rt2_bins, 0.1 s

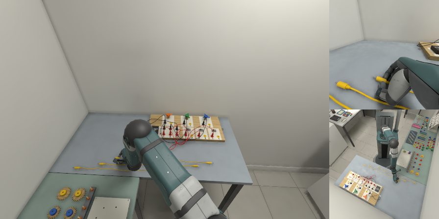R 652 213 -3, 27 60 -75, 91 -42 0, 2, tips 18 33 106, 19 57 107, 6 44 73. Base. Camera 19 141 873, 72 -29 -63, -37 -93 0

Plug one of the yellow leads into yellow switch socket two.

0 128 128 128 128 128 128 252 128 128 128 128 128 128 128 128 128 128 128 128
